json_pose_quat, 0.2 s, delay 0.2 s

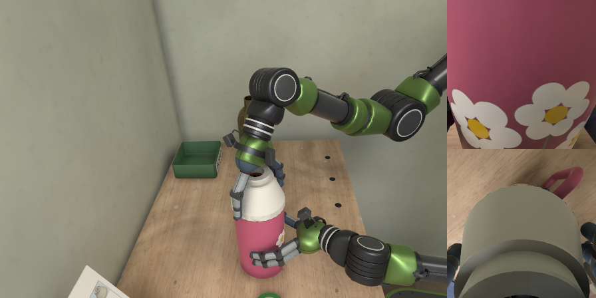R 631 210 211, 0 0 -100, -46 -89 0, 117, tips 0 -67 145, 12 68 146, -12 67 147. L 630 207 79, 98 5 -18, 5 -100 0, 104, tips 0 59 145, 12 -62 146, -12 -62 146. Camera 507 735 686, 28 -79 -54, -96 -26 -11
{"right": {"position": [0.631, 0.210, 0.211], "rotation": [0.002, 0.971, -0.238, 0.001], "gripper": 0.117, "thumb": [0.000, -0.067, 0.145], "index": [0.012, 0.068, 0.146], "middle": [-0.012, 0.067, 0.147]}, "left": {"position": [0.630, 0.207, 0.079], "rotation": [0.016, -0.769, -0.018, -0.638], "gripper": 0.104, "thumb": [0.000, 0.059, 0.145], "index": [0.012, -0.062, 0.146], "middle": [-0.012, -0.062, 0.146]}}

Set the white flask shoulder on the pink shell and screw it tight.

{"right": {"position": [0.632, 0.211, 0.210], "rotation": [0.001, 0.990, 0.141, 0.001], "gripper": 0.126, "thumb": [0.000, -0.076, 0.145], "index": [0.012, 0.074, 0.146], "middle": [-0.012, 0.074, 0.147]}, "left": {"position": [0.630, 0.208, 0.078], "rotation": [-0.162, -0.744, 0.194, -0.618], "gripper": 0.089, "thumb": [0.000, 0.015, 0.142], "index": [0.012, -0.023, 0.146], "middle": [-0.012, -0.022, 0.146]}}
